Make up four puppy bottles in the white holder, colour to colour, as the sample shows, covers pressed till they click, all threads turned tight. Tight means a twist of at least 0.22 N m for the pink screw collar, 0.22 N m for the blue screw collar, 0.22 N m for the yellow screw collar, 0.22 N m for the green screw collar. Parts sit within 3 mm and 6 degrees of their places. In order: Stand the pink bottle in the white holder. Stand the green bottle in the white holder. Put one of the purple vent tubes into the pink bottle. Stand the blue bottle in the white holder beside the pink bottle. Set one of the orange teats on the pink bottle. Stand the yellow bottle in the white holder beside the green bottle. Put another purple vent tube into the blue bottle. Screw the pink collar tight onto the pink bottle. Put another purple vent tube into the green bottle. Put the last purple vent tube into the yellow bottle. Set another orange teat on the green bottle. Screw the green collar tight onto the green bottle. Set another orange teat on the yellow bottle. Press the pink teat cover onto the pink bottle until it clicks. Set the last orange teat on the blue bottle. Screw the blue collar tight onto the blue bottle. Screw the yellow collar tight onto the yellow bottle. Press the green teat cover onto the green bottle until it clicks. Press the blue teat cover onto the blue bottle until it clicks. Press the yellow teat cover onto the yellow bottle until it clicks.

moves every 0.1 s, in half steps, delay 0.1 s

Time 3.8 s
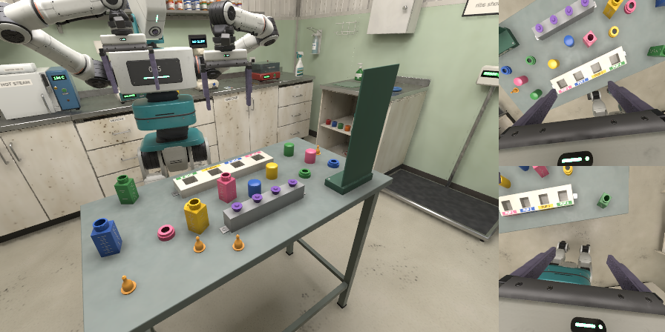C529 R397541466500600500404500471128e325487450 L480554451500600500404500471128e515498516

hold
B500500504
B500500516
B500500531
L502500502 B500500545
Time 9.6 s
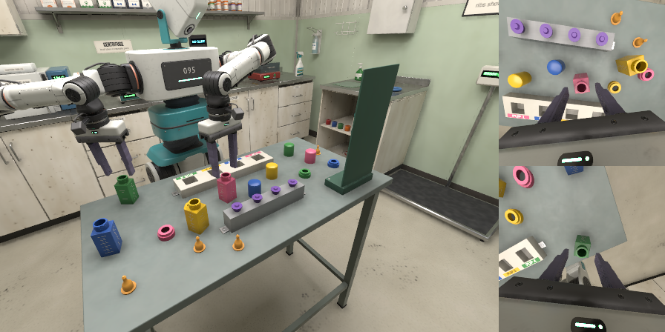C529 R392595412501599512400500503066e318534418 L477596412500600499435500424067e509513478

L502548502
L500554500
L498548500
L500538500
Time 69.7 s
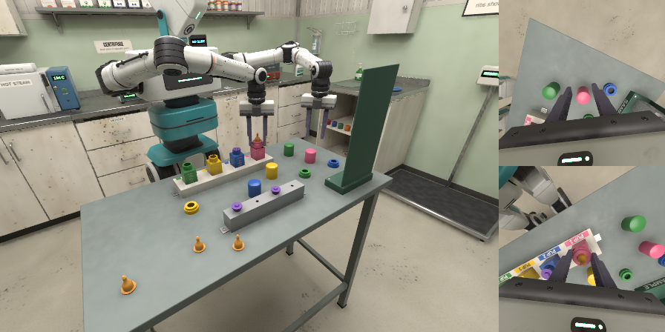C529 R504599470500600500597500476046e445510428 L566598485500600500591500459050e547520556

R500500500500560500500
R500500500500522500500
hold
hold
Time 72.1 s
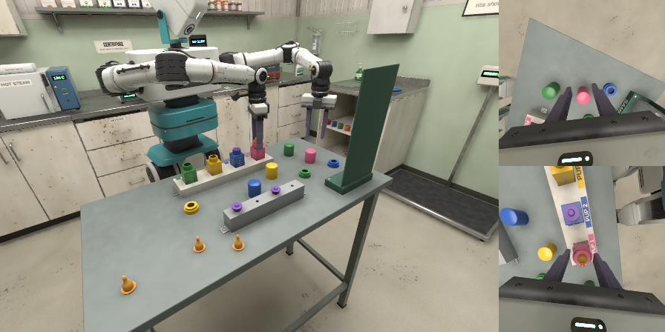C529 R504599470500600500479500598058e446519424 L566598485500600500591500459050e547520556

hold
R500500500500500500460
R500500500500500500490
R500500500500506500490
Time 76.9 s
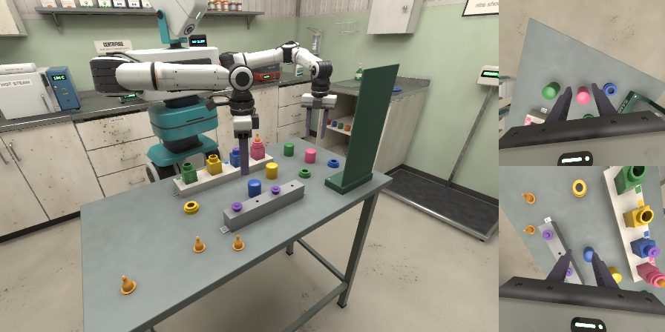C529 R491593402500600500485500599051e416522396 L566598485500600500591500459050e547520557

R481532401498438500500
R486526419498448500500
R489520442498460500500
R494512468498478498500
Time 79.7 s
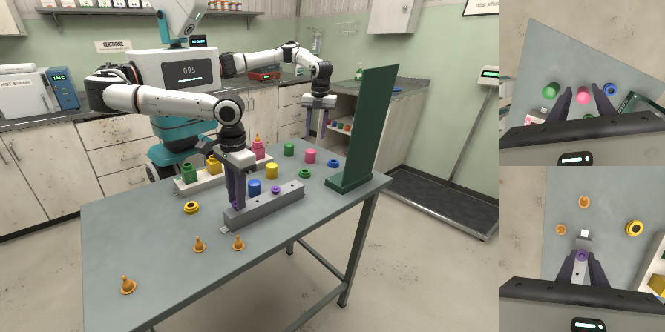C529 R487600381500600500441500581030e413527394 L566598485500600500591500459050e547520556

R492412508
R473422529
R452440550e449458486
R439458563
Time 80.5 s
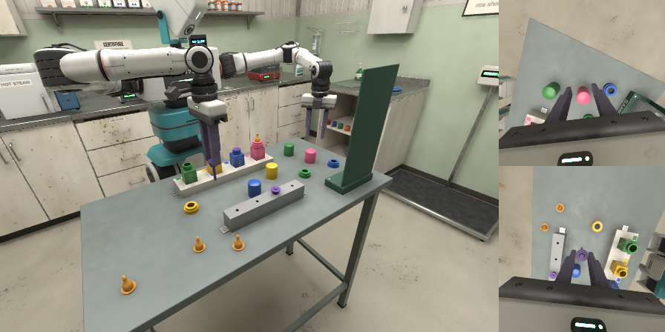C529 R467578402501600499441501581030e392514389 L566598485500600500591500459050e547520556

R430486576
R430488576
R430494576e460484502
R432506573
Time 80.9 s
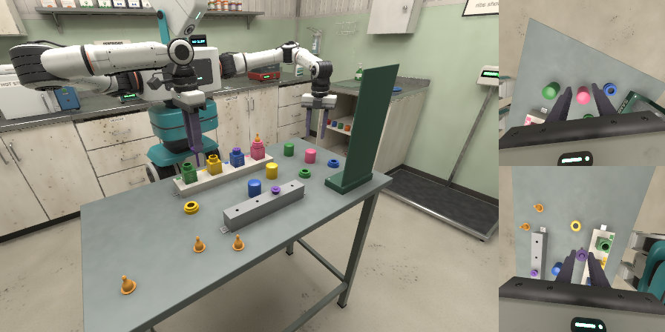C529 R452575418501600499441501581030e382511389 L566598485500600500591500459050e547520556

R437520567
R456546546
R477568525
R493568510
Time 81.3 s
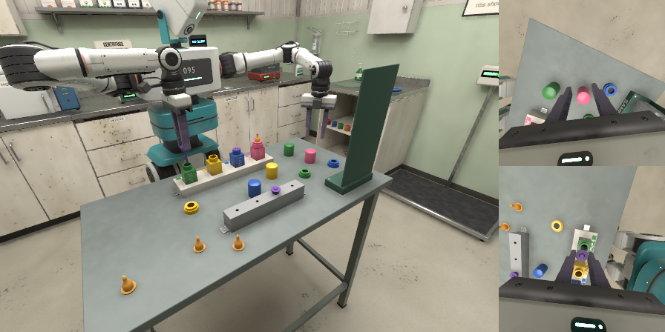C529 R442584428500600500441500581030e378514388 L566598485500600500591500459050e547520556

R498554504
R500532502
R500514500
hold
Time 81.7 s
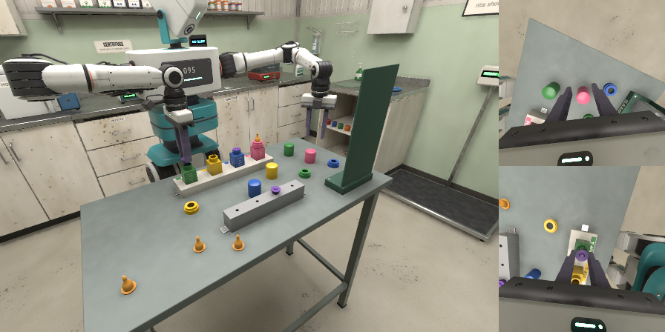C529 R441592429500600500441500581030e379518387 L566598485500600500591500459050e547520556

hold
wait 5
R500504500
R502510500
R500516502
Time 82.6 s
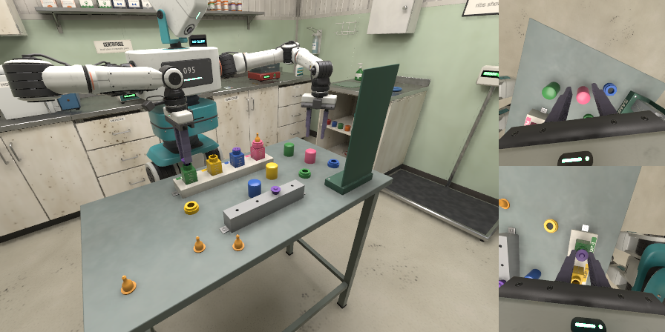C529 R442593429500600500441500581030e379519387 L566598485500600500591500459050e547520556

R500518502
R500514500
R500508500
R500504500
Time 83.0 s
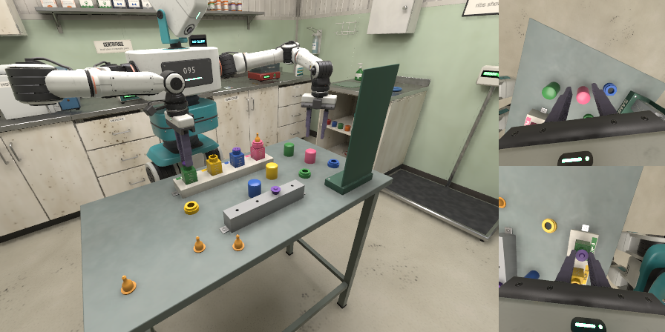C529 R442596429500600500441500581030e379520387 L566598485500600500591500459050e547520556

hold
hold
hold
R500500500500500500520
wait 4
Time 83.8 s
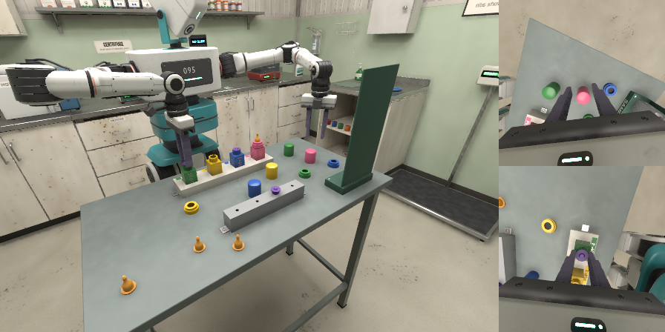C529 R442596429500600500441500581043e379521387 L566598485500600500591500459050e547520556

hold
R500496498 L498500496
R502476492 L483500473
R507458482500500500492e492476504 L465502444
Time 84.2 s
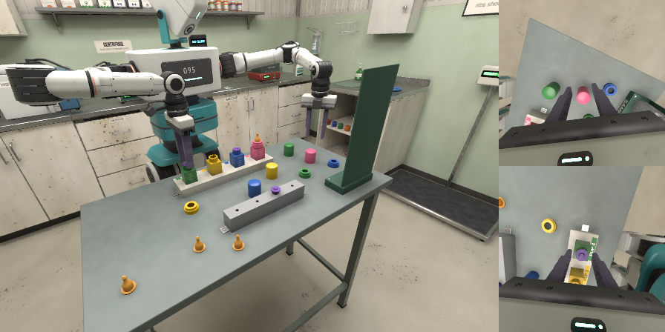C529 R442595429500600500441500581050e379520387 L565598484500600500591500459050e547520555

R514466451e486480505 L454502420
R522486421 L448502410498500500500
R527508405 L443502407
R527522401 L443502405
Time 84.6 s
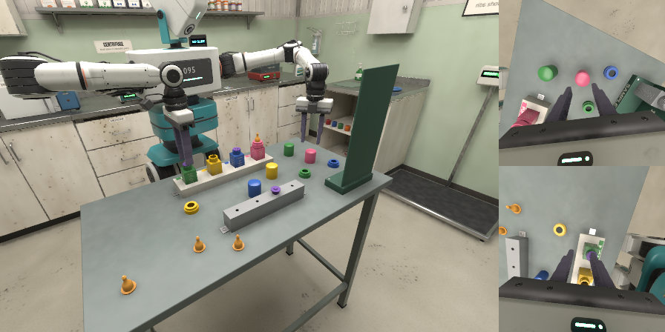C529 R446590413500600501441499581042e376519387 L553598464500600500591500459050e548518538

R527530401 L445502405498500502500
R529532402 L443504407e480496411
R529532404 L443502407
R529532402 L445502407
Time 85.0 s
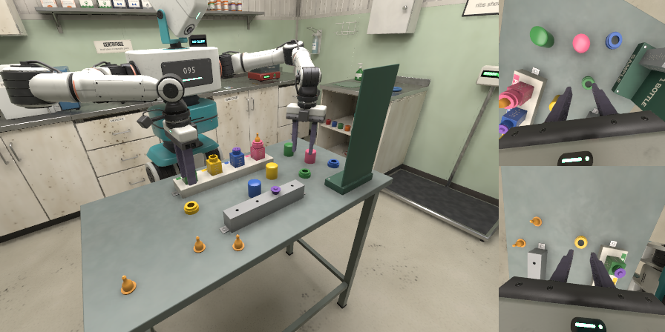C529 R452596395500600501441499581042e378523387 L543599446499600499591500459050e543518517

R529532402 L443502407496500500500
R529532402e536510500 L443502407
R529532402 L445502407
R529530406 L445502405
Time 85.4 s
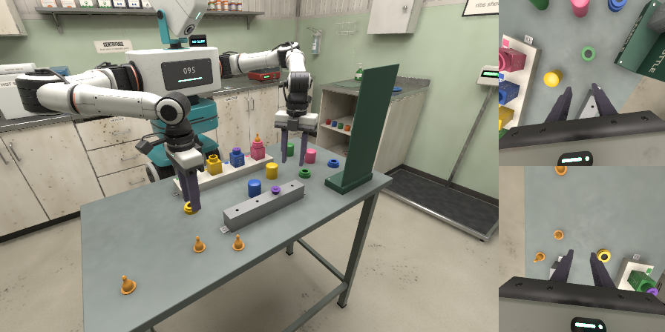C529 R458604371500600501441499581042e386526387 L529599422499600498591500459050e533520498

R524526423 L443502405498500500500
R519518445 L445502409
R511508471 L456502426
R506502490 L469502445
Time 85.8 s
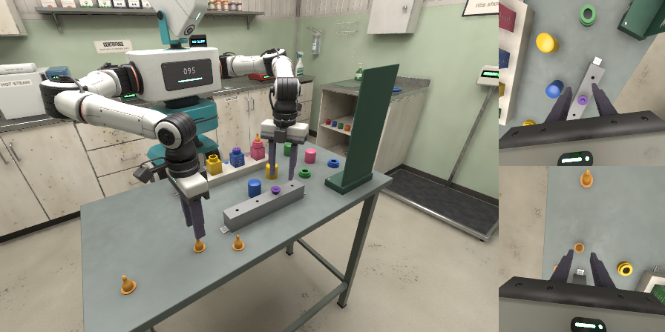C529 R462608359500600501441499581042e394530388 L519600405499600498591501459050e516526480

L485502471
R502500502498500500500 L498504490
L504504500498500500500
L502502500
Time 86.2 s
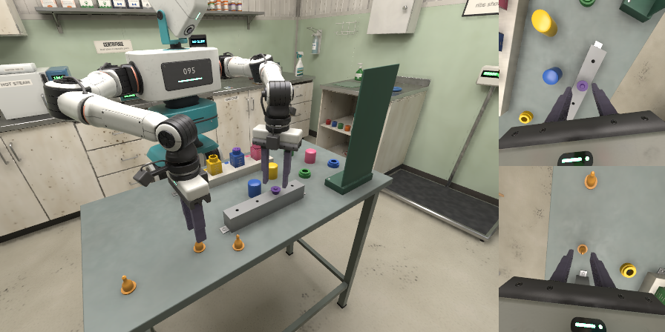C529 R463608358500600500441500581042e394530388 L516600400499600498591500459050e511527476

hold
hold
hold
hold
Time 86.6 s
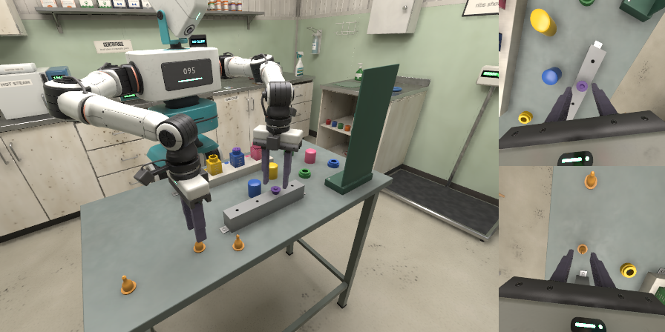C529 R462608358500600500441500581042e394530388 L516601400499600497591500459050e511527476

hold
hold
R502500498
hold
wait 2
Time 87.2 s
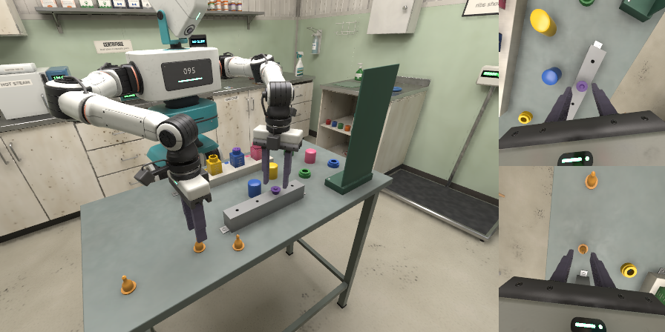C529 R463608358500600500441500581042e395530388 L516601400499600497591500459050e511527476

L500512502
L500522502
L502526502
L502522500
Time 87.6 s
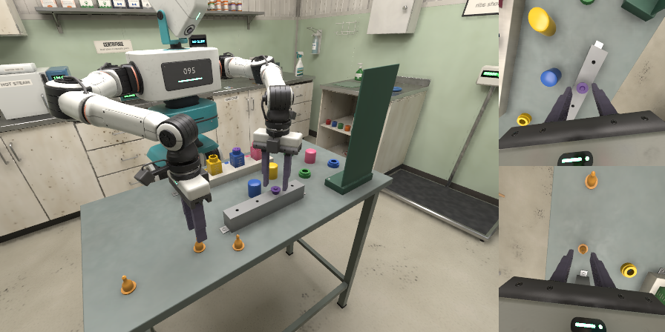C529 R463608358500600500441500581042e395530388 L516604400499600497591500459050e511529476

L502514500
hold
hold
L498500500500500500476
hold
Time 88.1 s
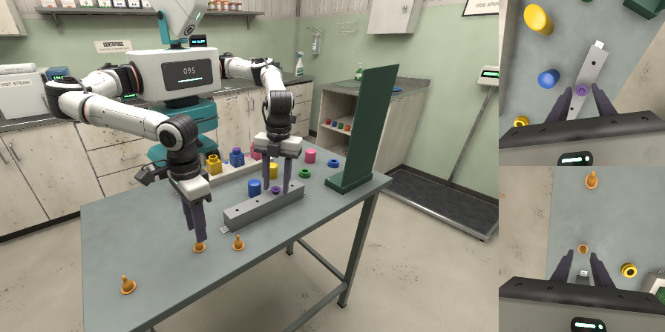C529 R463608358500600500441500581042e395530388 L516606400499600497591500459050e511530476

hold
hold
hold
hold
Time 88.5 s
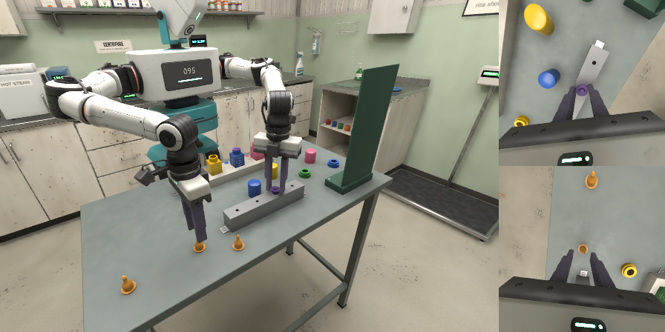C529 R463608358500600500441500581042e395530388 L516606400499600497591500459030e511530476

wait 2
L500470500
L500438500
L498416502
L488412509
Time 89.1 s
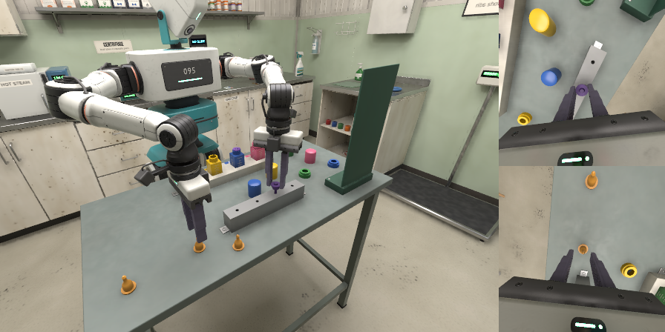C529 R463608358500600500441500581042e395530388 L516597400499600497591500459030e512524477

L467422526
L444440545e540440542
L431458559e540444544
L423472564
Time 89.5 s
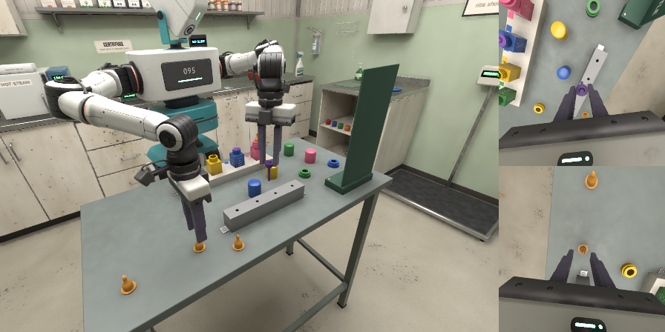C529 R463608358500600500441500581042e395529388 L505581409500600496591499459030e519512485

L419482564
L417486564
L417486566
L417486566
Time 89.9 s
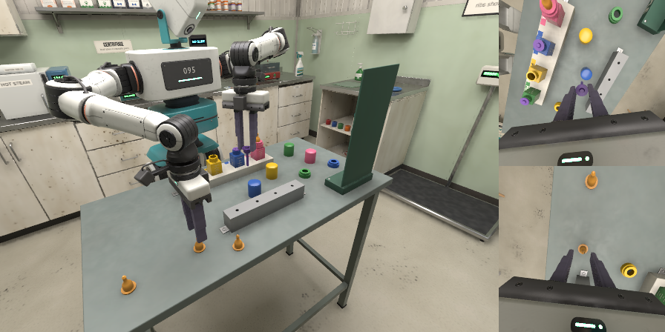C529 R463608358500600500441500581042e395530388 L490578421499600496591499459030e523505491

L419488564
L419492564
L419504564e488476503
L425518560
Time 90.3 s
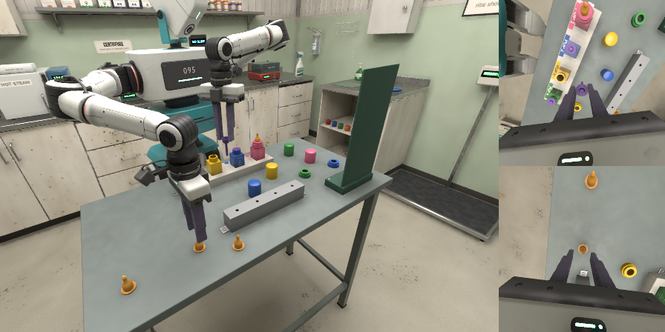C529 R463608358500600500441500581042e395530388 L472575435499600496591499459030e522499493

L448544543
L471566521
L488568509
L498556502
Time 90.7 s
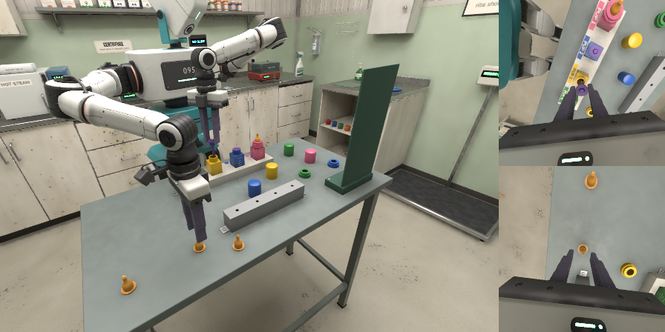C529 R463608358500600500441500581042e395530388 L462586443499600497591500459030e520502490

L500534500
L500514500
hold
hold
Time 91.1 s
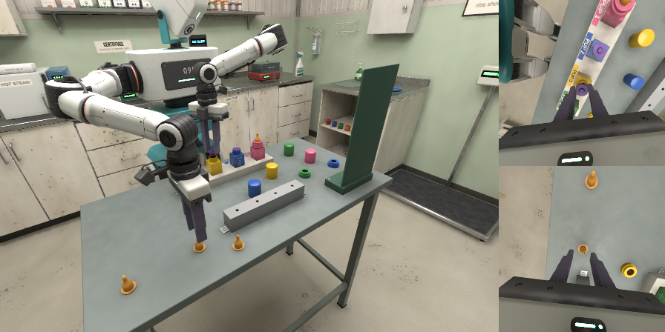C529 R463608358500600500441500581042e395530388 L462592443499600497591500459030e520504489

hold
L500500498
hold
L500502500
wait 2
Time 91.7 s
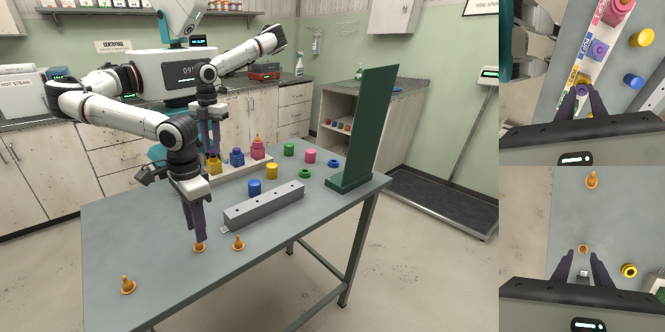C529 R463608358500600500441500581042e395530388 L462592443499600497591500459030e520505489

hold
L500502500
L500506500
L500514500
L500518500
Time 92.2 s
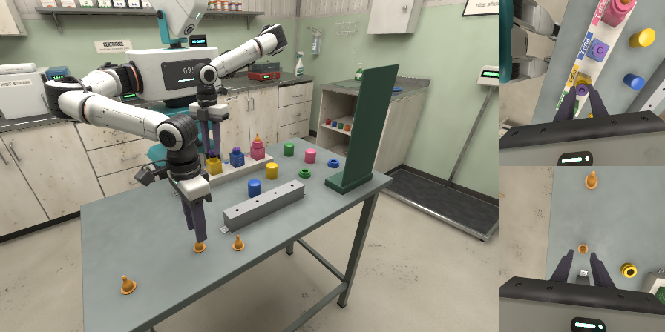C529 R463608358500600500441500581042e395530388 L462594443499600497591500459030e520505488

L500516500
L500508500
hold
hold
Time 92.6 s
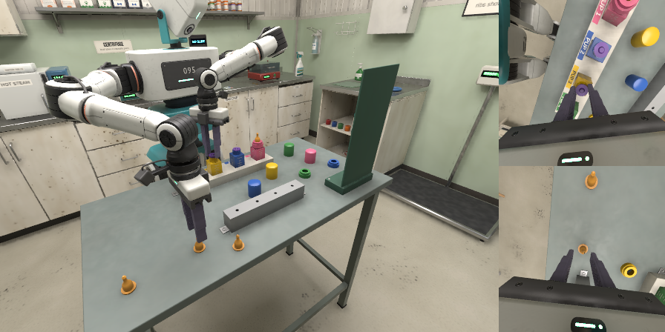C529 R463608358500600500441500581042e395530388 L462596443499600497591500459030e520506488

R498514502
R496528504
R494540502
R498544500
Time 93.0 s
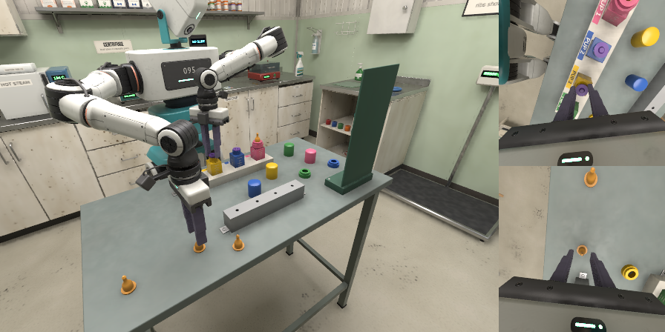C529 R462613358500600500441500581042e394532388 L462596443499600497591500459030e520506488

R500542500
R502532500
R500518500
R500506500
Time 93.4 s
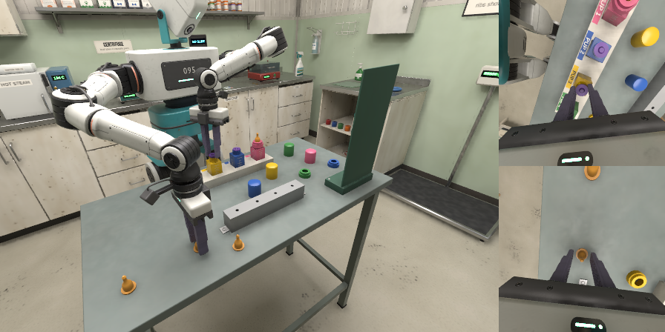C529 R462620359500600500441500581042e395535388 L462596443499600497591500459030e520506488

hold
R500500500500500500474 L500500500500500500520
hold
hold
R500500500
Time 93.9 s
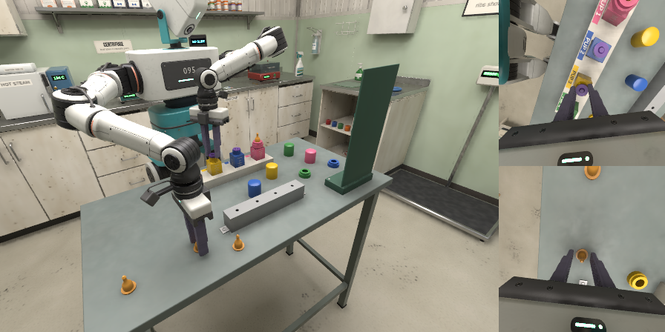C529 R462620359500600500441500581024e395535388 L462596443499600497591500459031e520506488

hold
hold
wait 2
R497474512 L512474499500498500500
R491446526 L528452501500494500516
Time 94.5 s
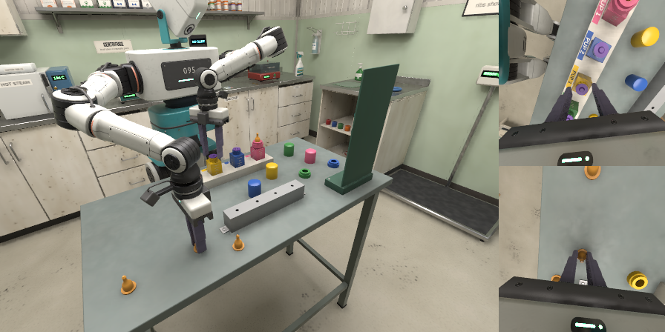C529 R462620359500600500441500581021e394534388 L463596443499600497591500459050e521506489

R485436553 L560458503500492500500
R478444579 L590482504502490500500
R475454593 L606502503502488500500e547502556
R473460597 L608518503502488500500
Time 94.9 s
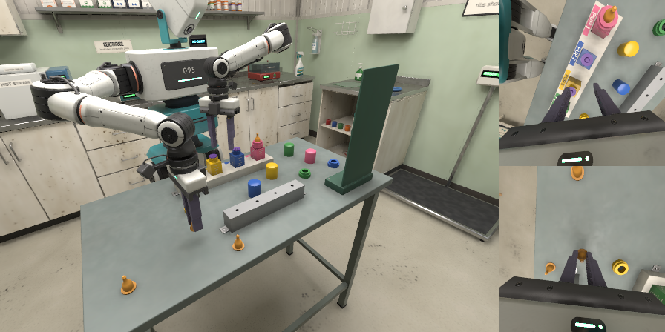C529 R458607372500600499441501581021e384527386 L478589443498600498594501465066e530504500

R471462598 L606524503500490498500
R471464598 L606528503502490498500
R471464600e480476503 L606530503502488498500
R473464599e484474503 L606530503500488498500
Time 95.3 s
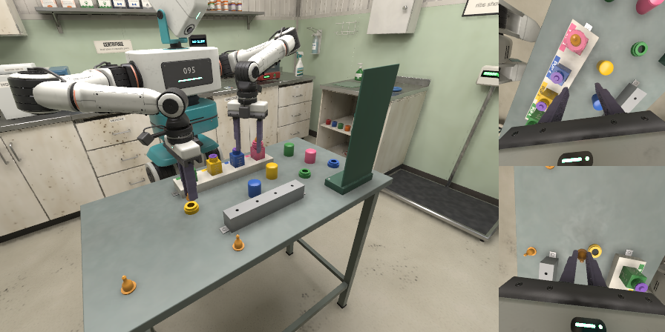C529 R452599393500600499441501581021e377523387 L501594444499600499596501473066e538509510

R473464599 L606530503500488498500
R471466598 L606530503502490500500
R471470600 L606530503502490498500
R473476595 L606530503500488498500
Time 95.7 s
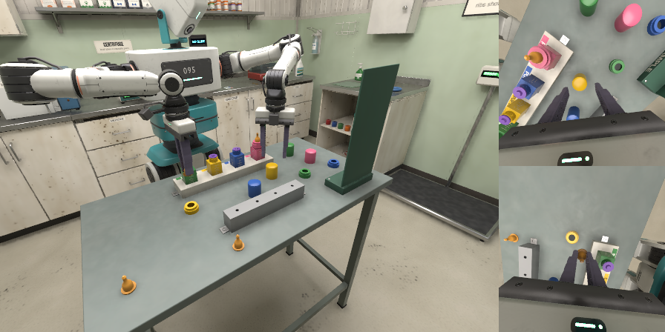C529 R446591414500600499441501581021e376519387 L524600444499600499598501481066e542515516

R480496575 L604536501500488498500
R486514549e518496501 L596542501500490498500
R493516524 L570546501500492498500
R498508508 L542542500500494498500
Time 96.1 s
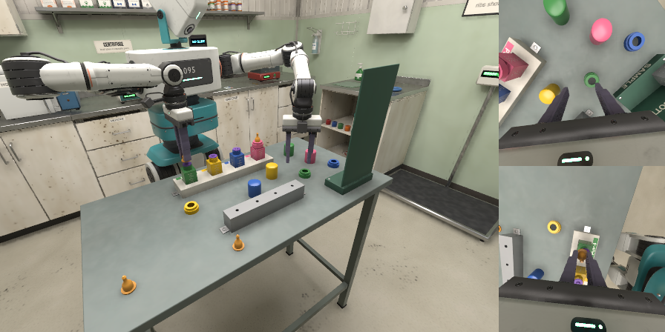C529 R441591428500600499441500581021e379517388 L546609445499600500599501489066e544522517

R500504502 L518524499500496498500
hold
L500500500
hold
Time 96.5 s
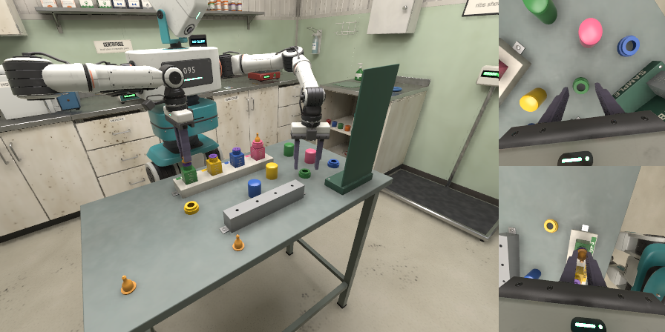C529 R441592429500600500441500581021e379518387 L550613445500600500600500492066e544524517

hold
R500504500 L498516500
R500506498 L496530502
R500510500 L498536502
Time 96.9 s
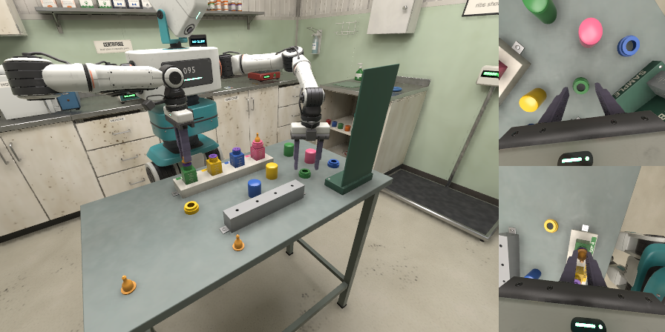C529 R441592429500600500441500581021e379518387 L549616445500600500600500492066e544525517

R500510500 L500532500
R498508500 L500520500
R500506500 L500508498
hold
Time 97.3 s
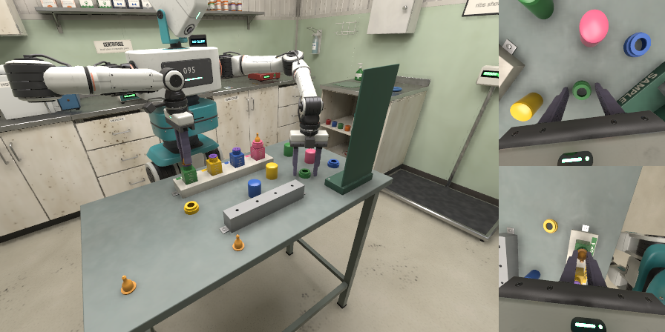C529 R441594428500600500441500581021e379519387 L549621445500600500600500492066e544527516

L500500500
R500500500500500500521 L500498500500500500460
L500498500500500500460
L500500500500500500460
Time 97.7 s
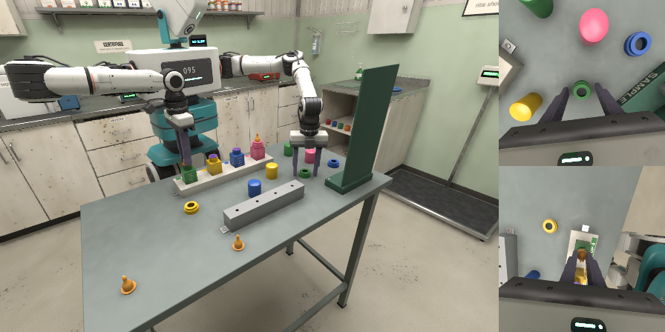C529 R441594429500600500441500581022e379519387 L549621445500600500600500492066e544527516

hold
L500500500500500500460
L500500500500500500490
L500500500500500500490
L500500500500500500490
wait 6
Le502514504
